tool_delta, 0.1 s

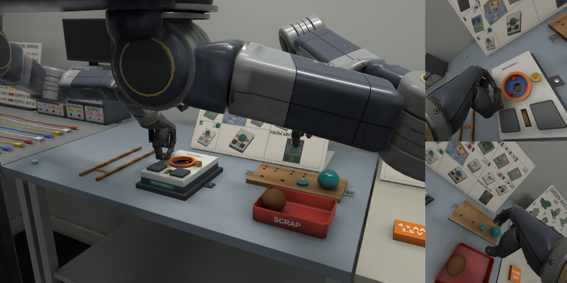R 194 229 723, 0 100 0, 47 0 88, 63, tips 15 8 124, 24 85 125, 7 86 126, -10 40 66, -21 40 59. L -121 333 854, 1 100 -1, -29 0 -96, 6, tips 18 -32 106, 18 -61 108, 7 -45 63, -10 -42 56, -22 -42 51. Base. Camera 382, 0 32 95, 100 0 0

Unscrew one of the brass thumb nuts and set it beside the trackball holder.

R500500500t500500500i500500500m500501500r500500500l500500499 L500500501500498504503t500503500i499497500m500500500r500501500l500500500 B500500500
